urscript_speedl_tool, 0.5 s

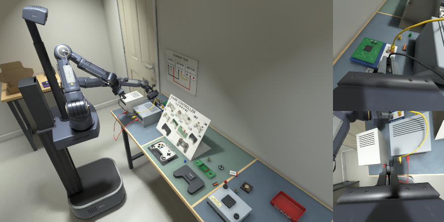R -346 736 1308, 19 88 43, 55 27 -79, 11. L -88 923 1514, 59 61 -52, -66 0 -75, 11. Base. Camera 980, -1 56 83, 100 2 0

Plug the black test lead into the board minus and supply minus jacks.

speedl(in_tool([0.000, 0.000, 0.000, 0.00, 0.00, 0.00]), a=5) # right
rq_move(255) # right
speedl(in_tool([-0.012, 0.000, 0.009, 0.00, 0.00, 0.00]), a=5) # left
rq_move(255) # left
set_base([0.000, 0.000, 0.000])
